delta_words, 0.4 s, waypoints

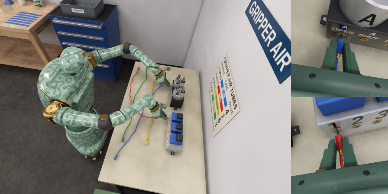R 181 947 546, 63 77 -11, -17 0 -98, 14. L 232 947 852, 65 75 -12, -17 -1 -99, 13. Base. Camera 1004, 4 80 60, 100 -5 0

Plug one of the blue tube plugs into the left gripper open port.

R right 17 up 1 near 2 tipaway 0 close 14 L right 16 up 2 near 3 tipaway 0 close 13 B500500500
